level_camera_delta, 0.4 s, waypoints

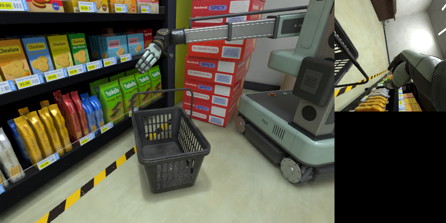R -110 210 792, -64 67 -37, 22 -30 -93, 34, tips 15 22 125, 21 71 125, 4 71 125, -12 72 122. Camera 707, 0 46 89, 100 0 0

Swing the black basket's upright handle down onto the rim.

R500547500500500500499t500500500i500500500m500499500r500501500
